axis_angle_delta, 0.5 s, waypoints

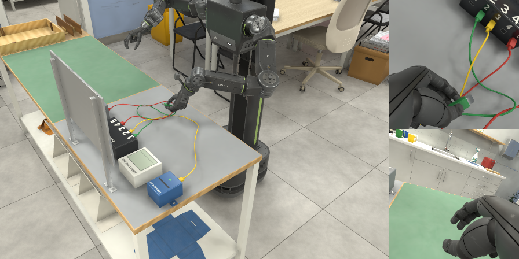R 481 -300 183, 36 25 -90, 87 -42 24, 27, tips 13 33 104, 18 73 105, 3 73 106, -9 32 49, -18 32 45. L 567 143 90, 14 -86 -48, -50 -48 72, 2, tips 15 -41 102, 17 -57 107, 2 -55 108, -8 -32 49, -18 -32 46. Base. Camera 1280 1242 912, -50 -63 -60, -79 61 1

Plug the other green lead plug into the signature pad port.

right position: 0.1 0.1 0.0; rotation: -0.27 0.96 0.03 0.1; gripper: 2.7; thumb: 0.0 0.0 0.0; index: 0.0 0.0 0.0; middle: 0.0 0.0 0.0; ring: 0.1 0.0 0.0; little: 0.1 0.0 0.0
left position: 0.1 0.1 -0.1; rotation: -0.01 0.84 -0.54 0.1; gripper: 0.0; thumb: -0.1 -1.2 -0.6; index: 0.0 1.0 -0.2; middle: 0.1 0.8 -0.3; ring: 0.0 0.0 0.0; little: 0.0 0.0 0.0
base: 10.4 7.0 0.2
